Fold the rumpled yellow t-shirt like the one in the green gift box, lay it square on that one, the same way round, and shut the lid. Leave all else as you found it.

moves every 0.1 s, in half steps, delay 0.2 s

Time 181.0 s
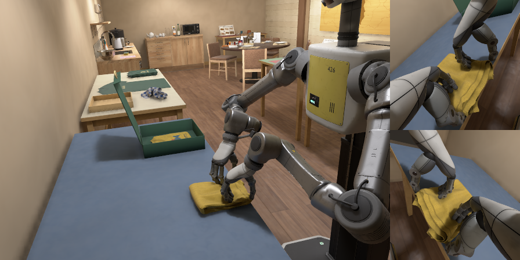C521 R524653513515599504426514434056t513515634i525587635m506587635r489587632e543612616 L532653481515599504596487475056t513485634i524413635m506413636r489412631e593615397

Li501500501
Lm501500500r500501500
Rm501499500
hold
Ri500501501 Lm500500501
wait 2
R504500501 L504500501
R506500500m500500499 L507500502i500500499
R511500501i500500499 L511500501m500499500
R513500503 L513500503i499500499
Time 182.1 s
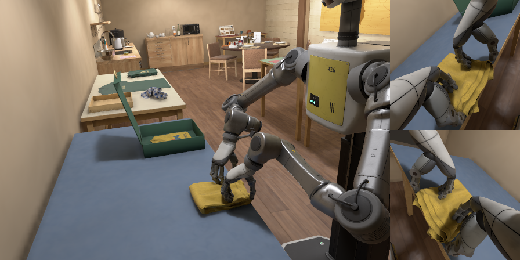C521 R524653513515599504426514434056t513515634i525587636m507586635r489587632e543612616 L532653481515599504596487475055t513485634i525413636m507414636r489413631e593615397

R516500504i500499499m499500500 L516500504
R516500504 L516500504
R517502504 L517500504
R517502504m500500501 L517498504500500498500i500500501r499500499
R516500504 L516498504
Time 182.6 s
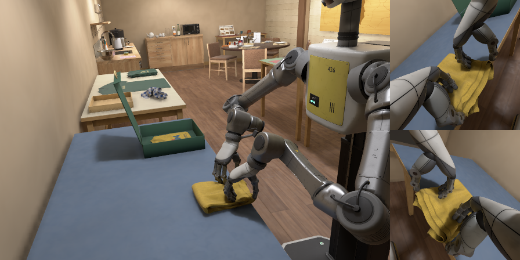C521 R527653514515599504426514434055t513515634i525587635m506587635r489587632e545613617 L535653482515599504596487475056t513485634i524413635m507413635r489413631e595616397

R513500503 L514500505
R513500503 L513500503r500500501
R513500503 L513498501m500501500r501500501
R511500503 L511500501i501501500
R509500502
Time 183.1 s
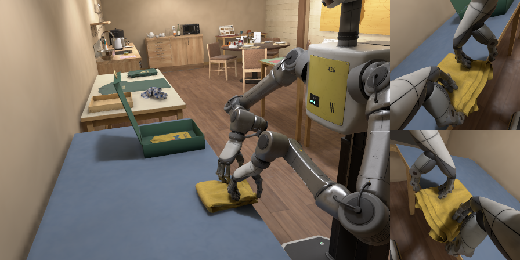C521 R531653515515599503426513434056t513515634i525587635m506587635r489587632e546614618 L539653483515599503596486475056t513485634i524413636m507413635r488413631e596617397

Rm501499500 L504500501
hold
Ri500500501
L502500501
Li500500499
Lm500500499
hold
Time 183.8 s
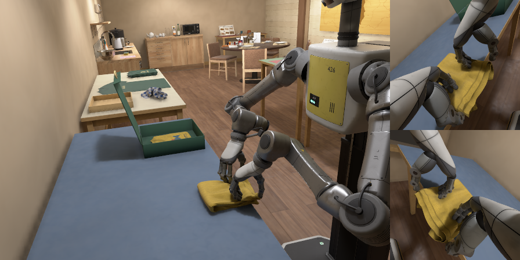C521 R532653515515599504426514434055t513515634i525586636m507586635r489587632e546614618 L540653483515599503596486475056t513485634i525414635m507413635r489413631e596618398

hold
R506488500498502500500m499501501 L506486500500496502500t500501500i500499500r500499500
R507476502497504503500t499496500i500505499m499505500r500504500 L508474500503494505500t499504500i499495500m499495500r500495500
R505476505493508506500t499493500i500508499m499509500r500508500 L505476497504490509500t499507500i499491500m500492500r500492500
R501482506489512507500t498490500i500510499m500510499r500510500 L503482495505488511500t498510500i500490501m500489501r500490500
R501486506488514509500t498489500i500511500m500510500r500511500 L505488497506488515500t498511500i500490501m500489501r500489500
